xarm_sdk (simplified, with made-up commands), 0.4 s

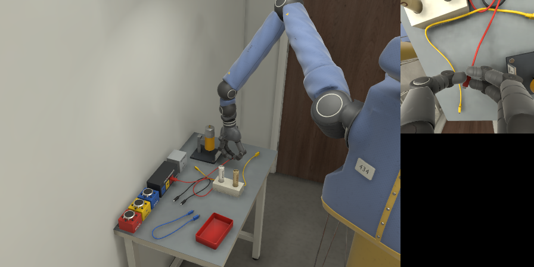R 47 -758 62, -2 16 -99, 18 -97 -16, 1, tips 0 -13 159, 15 7 158, -15 15 162. Base. Camera 1133 431 1243, -50 -67 -54, -79 61 -2
arm.set_servo_cartesian([47.1, -757.8, 62.2, -170.7, -0.3, 10.2])
arm.set_gripper_position(7)
arm.move_thumb(0.0, -12.7, 159.1)
arm.move_index(15.2, 7.1, 157.8)
arm.move_middle(-15.2, 14.8, 162.1)
base.move(0.0, 0.0, 0.0)

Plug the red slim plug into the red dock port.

arm.set_servo_cartesian([15.4, -769.1, 137.1, -160.2, -0.4, 12.6])
arm.set_gripper_position(0)
arm.move_thumb(0.0, -6.8, 155.1)
arm.move_index(15.2, 7.0, 157.8)
arm.move_middle(-15.2, 5.8, 157.7)
